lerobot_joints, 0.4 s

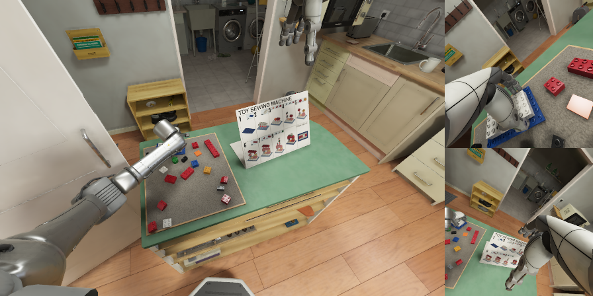R joints 89 59 -39 100 -103 100 -133, 584 -145 591, 0 0 -100, 99 16 0, 104, tips 9 -10 133, 25 112 135, 6 113 135, -11 113 131. L joints 38 26 -38 65 15 -57 50, 780 271 41, 1 0 -100, -98 -20 -1, 67, tips 12 -10 134, 26 -92 135, 7 -93 135, -11 -47 61. Torso joints 889. Base. Camera 136 3 736, 67 3 -74, 4 -100 0
{"right_j1.pos": 88.6, "right_j2.pos": 58.8, "right_j3.pos": -39.2, "right_j4.pos": 100.0, "right_j5.pos": -102.6, "right_j6.pos": 100.4, "right_j7.pos": -132.9, "right_grip.pos": 100, "right_thumb_x.pos": 8.8, "right_thumb_y.pos": -10.0, "right_thumb_z.pos": 133.1, "right_index_x.pos": 24.9, "right_index_y.pos": 112.2, "right_index_z.pos": 134.9, "right_middle_x.pos": 6.5, "right_middle_y.pos": 112.7, "right_middle_z.pos": 135.3, "right_ring_x.pos": -11.4, "right_ring_y.pos": 113.1, "right_ring_z.pos": 131.3, "left_j1.pos": 38.0, "left_j2.pos": 25.7, "left_j3.pos": -37.9, "left_j4.pos": 65.4, "left_j5.pos": 15.1, "left_j6.pos": -57.3, "left_j7.pos": 50.3, "left_grip.pos": 64, "left_thumb_x.pos": 11.9, "left_thumb_y.pos": -9.5, "left_thumb_z.pos": 133.8, "left_index_x.pos": 26.1, "left_index_y.pos": -92.2, "left_index_z.pos": 135.3, "left_middle_x.pos": 6.7, "left_middle_y.pos": -92.6, "left_middle_z.pos": 134.9, "left_ring_x.pos": -10.7, "left_ring_y.pos": -46.6, "left_ring_z.pos": 60.8, "t1.pos": 889.3, "forward.pos": 0.0, "left.pos": 0.0, "turn_left.pos": 0.0}

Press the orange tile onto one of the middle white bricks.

{"right_j1.pos": 88.6, "right_j2.pos": 58.8, "right_j3.pos": -39.2, "right_j4.pos": 100.0, "right_j5.pos": -102.7, "right_j6.pos": 100.4, "right_j7.pos": -132.9, "right_grip.pos": 100, "right_thumb_x.pos": 8.8, "right_thumb_y.pos": -9.9, "right_thumb_z.pos": 133.1, "right_index_x.pos": 24.9, "right_index_y.pos": 112.2, "right_index_z.pos": 134.9, "right_middle_x.pos": 6.5, "right_middle_y.pos": 112.7, "right_middle_z.pos": 135.4, "right_ring_x.pos": -11.4, "right_ring_y.pos": 113.1, "right_ring_z.pos": 131.4, "left_j1.pos": 38.5, "left_j2.pos": 27.1, "left_j3.pos": -36.6, "left_j4.pos": 70.1, "left_j5.pos": 16.3, "left_j6.pos": -61.8, "left_j7.pos": 49.6, "left_grip.pos": 72, "left_thumb_x.pos": 11.4, "left_thumb_y.pos": -5.5, "left_thumb_z.pos": 133.8, "left_index_x.pos": 25.1, "left_index_y.pos": -95.5, "left_index_z.pos": 135.3, "left_middle_x.pos": 6.7, "left_middle_y.pos": -97.1, "left_middle_z.pos": 134.9, "left_ring_x.pos": -10.7, "left_ring_y.pos": -43.0, "left_ring_z.pos": 70.2, "t1.pos": 889.3, "forward.pos": -0.1, "left.pos": -0.1, "turn_left.pos": 0.0}
